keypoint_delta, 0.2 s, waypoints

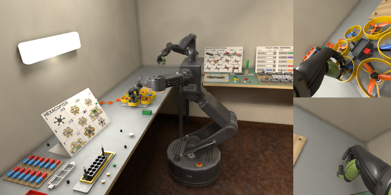R 111 581 2210, -1 100 0, -78 -1 63, 11, tips 17 29 106, 18 65 108, 6 44 74, -10 40 66, -21 39 59. L -154 705 1629, -5 100 3, 77 5 -63, 15, tips 15 -31 124, 24 -61 125, 7 -62 125, -10 -40 66, -22 -39 59. Base. Camera 1590, -3 39 92, 100 8 0

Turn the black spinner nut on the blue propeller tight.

R498499499499501503506501497t500500500i499500500m500500499r500500500l500500500 L492500492498499503504500497t500500500i500500500m499501499r500500500l500500500 B500500500
